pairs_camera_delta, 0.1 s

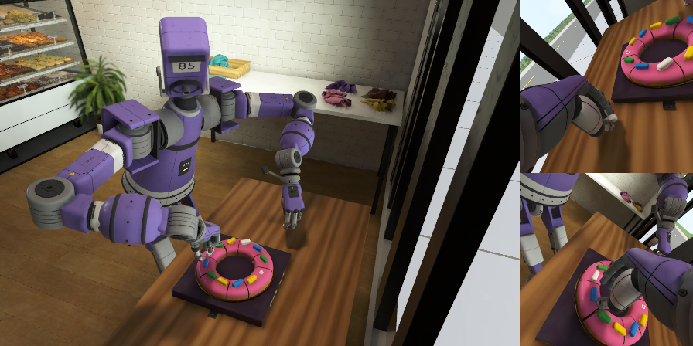R -161 229 1033, -4 85 53, 43 -47 77, 24, tips 15 27 124, 24 66 125, 6 66 125, -10 40 66. L 94 173 1217, -5 87 50, -21 -50 84, 7, tips 14 -35 124, 24 -57 125, 6 -57 125, -10 -43 56. Base. Camera 855, 3 -86 -51

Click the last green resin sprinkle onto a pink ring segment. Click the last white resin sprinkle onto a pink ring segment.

R: position x=-18 y=+6 z=-21 rotation rx=-0.9 ry=+7.7 rz=+4.6 thumb thumb_x=+0 thumb_y=-1 thumb_z=+0 index index_x=+0 index_y=+1 index_z=+0 middle middle_x=+0 middle_y=+0 middle_z=+0 ring ring_x=+0 ring_y=+0 ring_z=+0 | L: position x=-16 y=+26 z=-63 rotation rx=-0.1 ry=-6.2 rz=-4.4 grip=-7 thumb thumb_x=+2 thumb_y=-24 thumb_z=-10 index index_x=-2 index_y=+13 index_z=-6 middle middle_x=-1 middle_y=+14 middle_z=-7 ring ring_x=+0 ring_y=+0 ring_z=+0
